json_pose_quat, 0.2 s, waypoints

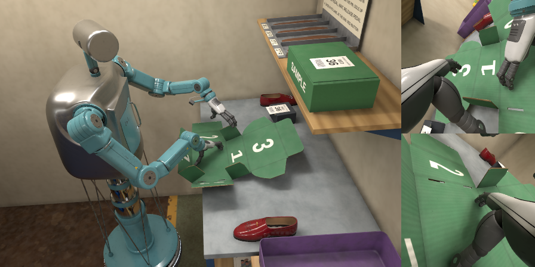R 449 63 847, 2 2 -100, 75 66 3, 96, tips 15 -37 105, 21 130 107, 4 130 108. L 535 176 972, 21 -4 -98, -62 76 -17, 96, tips 15 36 106, 21 -130 107, 4 -130 108. Base. Camera 485 -1147 1901, -4 80 -60, 100 -1 -8
{"right": {"position": [0.449, 0.063, 0.847], "rotation": [0.005, 0.410, 0.912, 0.013], "gripper": 0.096, "thumb": [0.015, -0.037, 0.105], "index": [0.021, 0.130, 0.107], "middle": [0.004, 0.130, 0.108]}, "left": {"position": [0.535, 0.176, 0.972], "rotation": [0.095, -0.340, 0.934, -0.055], "gripper": 0.096, "thumb": [0.015, 0.036, 0.106], "index": [0.021, -0.130, 0.107], "middle": [0.004, -0.130, 0.108]}, "base": [0.000, 0.000, 0.000]}

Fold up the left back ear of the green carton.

{"right": {"position": [0.448, 0.060, 0.835], "rotation": [0.006, 0.411, 0.912, 0.005], "thumb": [0.017, -0.029, 0.111], "index": [0.021, 0.129, 0.108], "middle": [0.003, 0.127, 0.111]}, "left": {"position": [0.539, 0.178, 0.969], "rotation": [0.043, -0.398, 0.914, -0.073], "thumb": [0.015, 0.036, 0.107], "index": [0.021, -0.130, 0.108]}}
